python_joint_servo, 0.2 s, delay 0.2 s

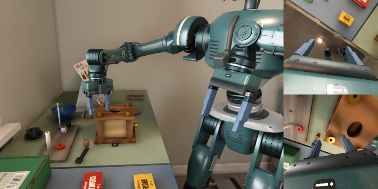R joints 41 72 -43 108 -103 93 121, 404 -388 141, 0 0 -100, -100 2 0, 65. L joints 89 40 -84 136 -105 90 75, 351 92 232, 30 -11 -95, -34 -94 0, 102. Torso joints 436. Base. Camera 845 333 444, -66 -70 -28, -73 68 0
right.servo_j([0.715, 1.251, -0.759, 1.876, -1.805, 1.627, 2.108])
right.gripper.move(0.065)
left.servo_j([1.546, 0.703, -1.471, 2.373, -1.834, 1.563, 1.310])
left.gripper.move(0.102)
torso.move(0.436)
base.move(0.000, 0.000, 0.000)

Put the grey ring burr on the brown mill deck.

right.servo_j([0.976, 1.074, -0.801, 1.631, -1.977, 1.837, 1.761])
right.gripper.move(0.073)
